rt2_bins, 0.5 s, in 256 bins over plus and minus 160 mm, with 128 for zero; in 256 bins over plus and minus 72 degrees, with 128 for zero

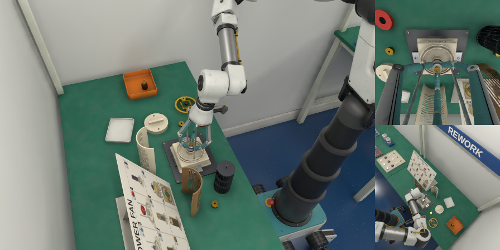R 481 -168 84, 19 1 -98, 45 89 9, 22, tips 0 -19 198, 15 8 199, -15 8 199. Base. Camera 701 428 979, -20 -60 -78, -96 29 3

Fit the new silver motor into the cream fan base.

0 128 128 119 128 128 128 244 128 128 128 128 128 128 128 128 128 128 128 128
